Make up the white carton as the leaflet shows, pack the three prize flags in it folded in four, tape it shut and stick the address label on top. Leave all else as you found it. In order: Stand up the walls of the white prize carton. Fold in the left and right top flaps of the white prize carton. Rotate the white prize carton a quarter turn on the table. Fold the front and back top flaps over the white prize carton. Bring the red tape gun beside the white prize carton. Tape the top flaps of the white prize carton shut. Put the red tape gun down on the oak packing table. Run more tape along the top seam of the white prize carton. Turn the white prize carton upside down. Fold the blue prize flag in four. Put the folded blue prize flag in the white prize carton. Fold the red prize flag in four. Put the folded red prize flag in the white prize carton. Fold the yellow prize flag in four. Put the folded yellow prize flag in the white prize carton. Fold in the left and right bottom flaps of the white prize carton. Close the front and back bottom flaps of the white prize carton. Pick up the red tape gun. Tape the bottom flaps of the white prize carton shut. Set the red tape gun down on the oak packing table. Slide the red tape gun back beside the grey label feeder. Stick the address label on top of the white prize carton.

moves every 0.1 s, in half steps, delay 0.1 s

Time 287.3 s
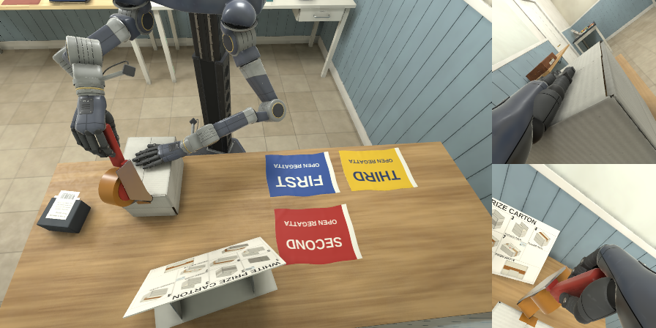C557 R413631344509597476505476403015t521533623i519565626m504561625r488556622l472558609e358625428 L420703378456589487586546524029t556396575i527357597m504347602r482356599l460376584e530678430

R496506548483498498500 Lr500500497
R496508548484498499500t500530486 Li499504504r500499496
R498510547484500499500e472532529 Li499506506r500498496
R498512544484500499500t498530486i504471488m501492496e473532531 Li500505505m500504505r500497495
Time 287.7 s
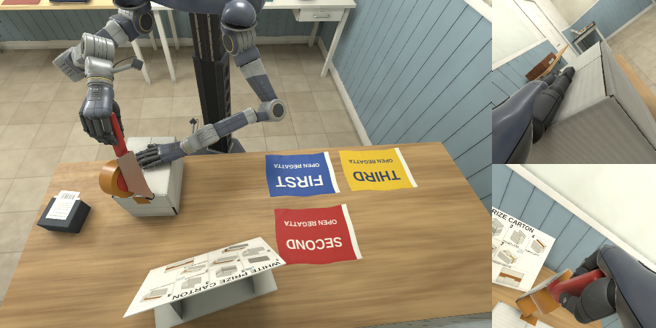C557 R412632354510592462505461408015t521533623i516565626m503560624r488556622l472558609e349634435 L420703378457589488586545524030t556396574i527356597m504346601r482355595l460376584e530678430

R498516544484498499500e474536532 Li500503503r500500501
R497518542483498498500e478540534 Lr500502504
R497518542484500499500t498531486e481542535
R497520542484500499500e487542535
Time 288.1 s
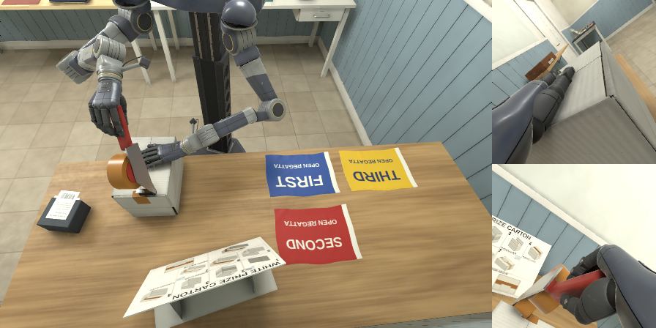C557 R412636363511585449505448415016t518532623i521564626m504561625r488556622l472558609e344642443 L420703378457589488586545524030t555396574i527356596m504346601r482354596l460376584e530677430

R497522542484500499500e489546538 Li500504504
R496524541487500500500e490546540
R496526538487500500500e493546543 Lm501505505r500501502
R499520528490500500500
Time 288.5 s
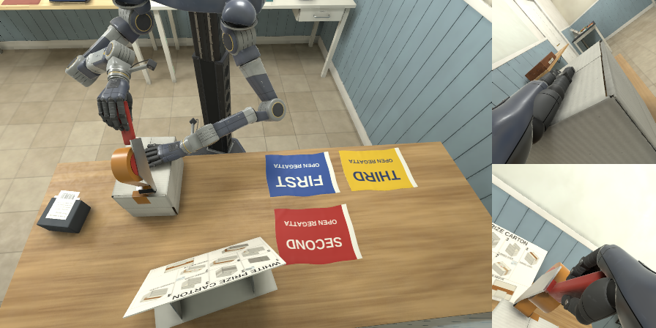C557 R411640372512578438505437422016t516532623i521564626m504562625r488556622l472558609e341653452 L420703378457589488586545524030t555396574i527356596m504346601r482354596l460376584e530677430

Li500504505r500501501
Lm501505506r500504504
Lr500502501
Lr500501500
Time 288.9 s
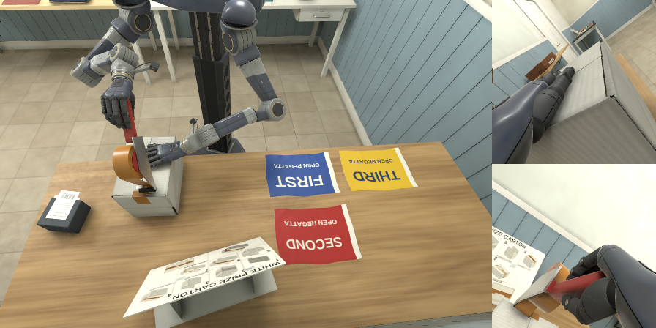C557 R411641374512575435505434425016t516532623i521564626m504562625r488556622l472558609e341658456 L420703378457589488586545524029t555396575i527357597m505347602r482355598l460376584e530677430

Lt500501500
R500502497 L502514499r500501499 B499500500
R499502496 L502514496r500501499 B498500500
R500502493 L502516496t500500499m500504504r499501499 B497499500
R500502490t501531486i499473488 L502516493r499501498 B495498500
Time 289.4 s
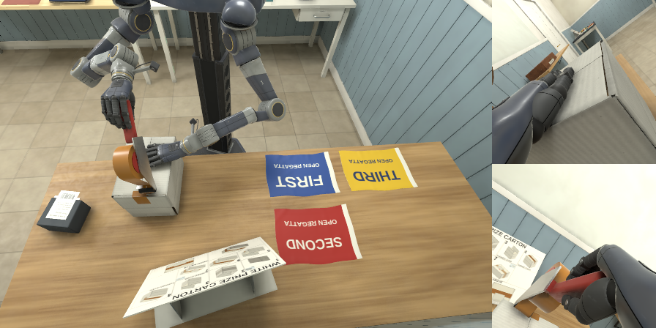C557 R411641374512575435505434425016t516532623i521564626m504562625r488556622l472558609e341658456 L420703378456589488586545524029t554396574i527357597m505347602r483355598l460376584e530677430

R499502488 L502516489t501500500i499504503m499504504r499500498 B494498500
R497502487 L502514489t502501501r499502499 B493498500
R501502484 L500514487i499504504m499505505r499501498 B493498500
R501502482 L501514484t501500501i499503504 B492498500
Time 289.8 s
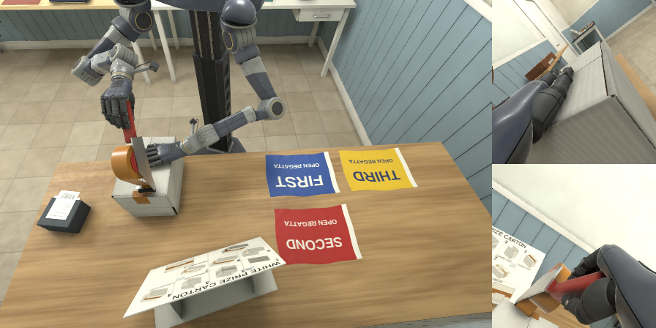C557 R411641374512575435505434425016t516532623i519564626m504562625r488556622l472558609e341658458 L420703378457589488586545524029t554396574i527357596m504346601r482355596l460376584e529676431

R500502480 L501514482r500500499 B491498500
R499502478 L501514479i499505505r501500503 B489497500
R500502477 L502514476t501501500i500504505r501499502 B489497500
R499502476t500531487i501472488e501484484 L501514474m500506506r501501503 B488497500
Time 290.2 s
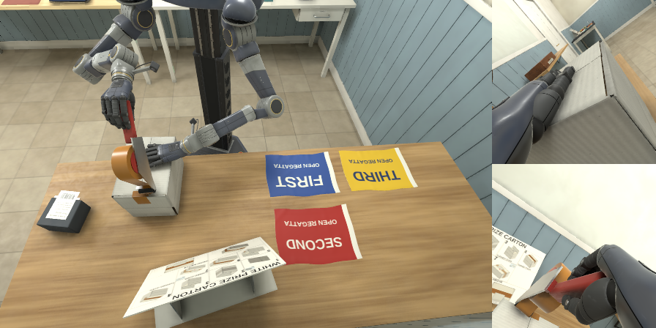C557 R411641374512575435505434425016t516532623i519564626m504562625r488556622l472558609e342657461 L421703378457589488586545524030t556396574i526356596m504346601r482355595l460376584e528675433

R499500473 L501514472t501501501i500504505m500506507r500501502 B487496500
R501502472 L502514473t500500501 B487496500
R499502473 L502514473e490486477 B486496500
R498502471 L500514470t500501501r500501502e489484476 B486496500
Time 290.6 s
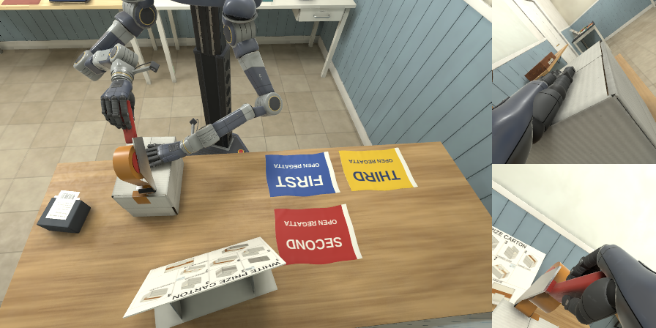C557 R411641374512575435505434425016t515532624i521564626m504562625r488556622l472558609e343655464 L421703378457589488586545524030t556396574i527356597m504346601r483355596l460376584e526674436

R500502470 L501514469t501501501e485488477 B485496500
R499502468 L500514467t500501501r500501502e483488478 B485496500
R500502467 L500514467e483488478 B484496500
R500502467 L501516469r499500500e483488478 B484495500
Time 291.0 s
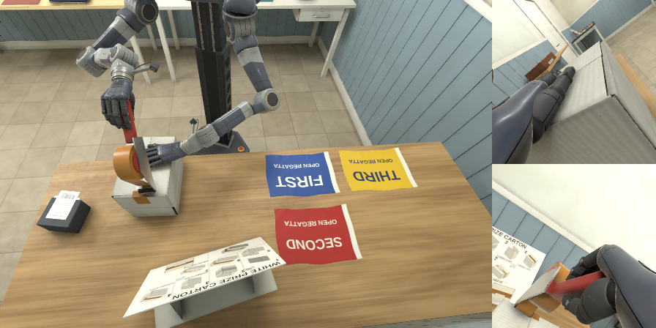C557 R411641374512575435505434425016t515532624i521564626m504563625r488556622l472558609e345653468 L421703378457589488586545524030t556396574i527356597m504346602r483354597l460376584e524672439

R500502467 L503516468r500501501e483488478 B484495500
R499502468 L500514467t499500500e480488477 B484496500
R497502467 L500514467r499500500e480488477 B484496500
R500502467 L501516469i499504504r499500500e480488477 B484495500
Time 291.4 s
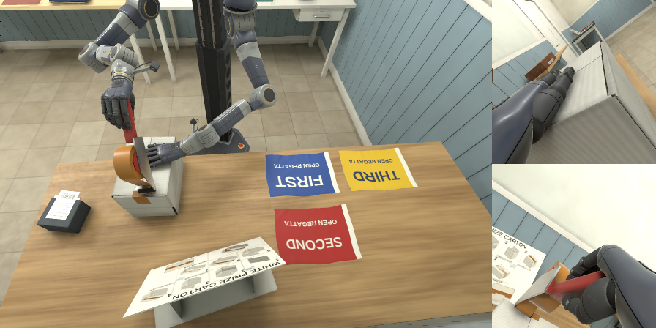C557 R411641374512575435505434425016t515532624i521564626m504563625r488556622l472558609e347651473 L421703378457589488586545524030t554396574i527356597m505346602r482354597l460376584e519670443

R500502467 L501516469e479488479 B485495500
R499502468 L501514469e477486480 B485496500
R499502468 L501514469m500507507e477486480 B485496500
R500502470 L501516469e477486480 B485496500
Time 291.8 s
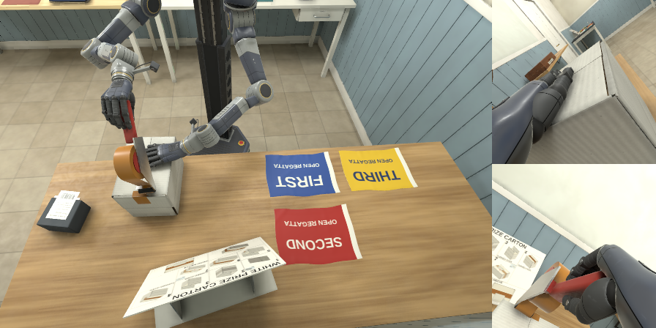C557 R411641374512575435505434425016t515532624i521564626m504563625r488556622l472558609e349649476 L421703378457589488586545524029t554396574i527356597m504346602r482354597l460376584e516668446

R500502470 L503516470 B485496500
R498502471 L501516472r501500500 B486496500
R501502474 L501516474i499504504m499506507r501500499 B487496501
R501502474 L501516474r501502501 B488497501
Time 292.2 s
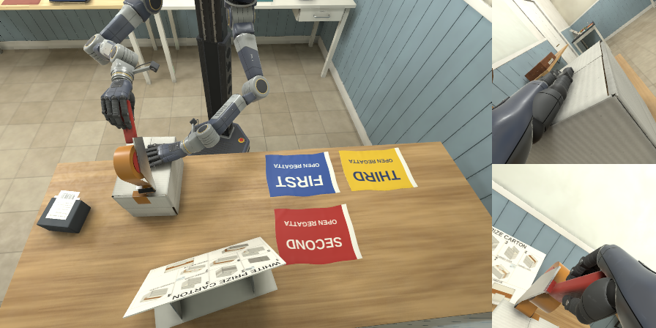C557 R411641374512575435505434425016t515532624i521564626m504563625r488556622l472558609e351647480 L421703378457589488586545524029t554396574i527357597m505347602r482354596l460376584e512665449

R499502476 L502514476t501500501r500501501 B488497500
R499502476 L503516478i499505505m499506506 B489497499
R499502478 L503516478t499500500r500501502 B489497500
R500502480 L503516480t500501500 B490497500
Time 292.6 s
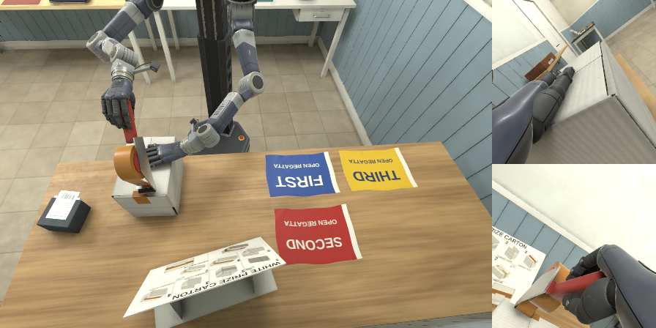C557 R412641374512575435505434425016t514532624i521564626m504563625r488556622l472558609e354645483 L421703378457589488586545524029t555396575i527357597m504346602r482355597l460376584e507663452

R499502483 L502516483 B492497500
R499502486t502530487 L502516486t502501500m499506506r500501501 B493498500
R499502486e504482492 L502516489t504501500 B493499500
R502502489 L503516490t504501500i499504505m499506506 B494499500
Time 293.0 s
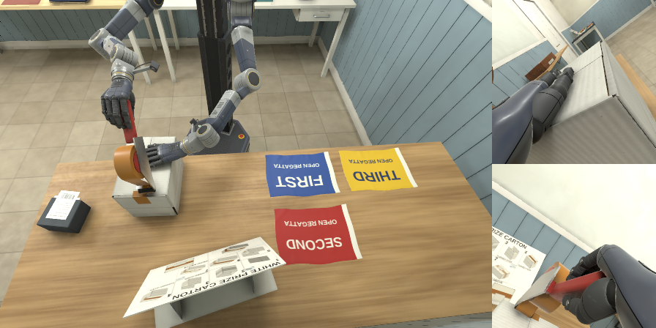C557 R411641374512575435505434425016t514532624i521564626m504563625r488556622l472558609e356643485 L421703378456589488586545524029t554396574i527357597m505347602r483355597l460376584e503660454

R501502492 L504516492 B496498500
R501502494 L504516495t500501500i499505506 B497499500
R498502497 L500516497t497500500i499505505 B498499500
R499502498 L502516499t497499501r500501501
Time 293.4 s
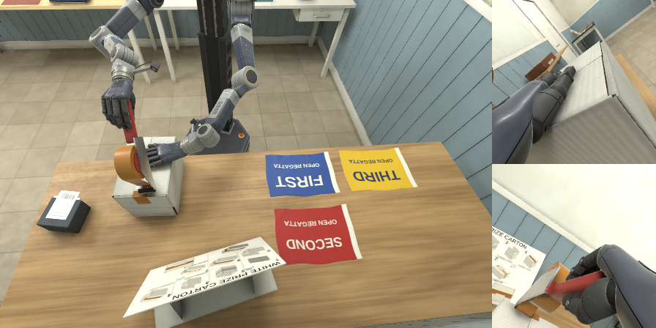C557 R412641374512575435505434425016t514532624i521564626m504563625r488556622l472558609e357642486 L421703378457589488586545524030t557397574i527357597m504347602r482355597l460376584e501659455

Lt498499501
Lt496499501i499504505r500501501
hold
hold
